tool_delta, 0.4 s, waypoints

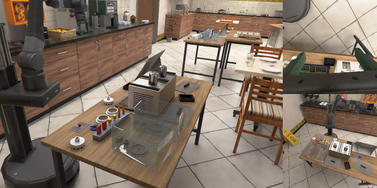R -454 285 1789, 15 99 -3, 22 0 97, 110. Base. Camera 714, 2 42 91, 100 -4 0

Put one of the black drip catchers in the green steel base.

R392559490503482513500
